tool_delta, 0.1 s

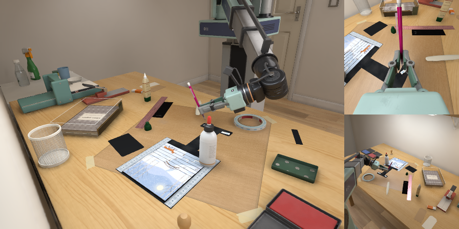R 90 310 664, -90 40 20, 22 -1 98, 6. Camera 382, -2 44 90, 100 5 0

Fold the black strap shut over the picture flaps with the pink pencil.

R481486489483522507494
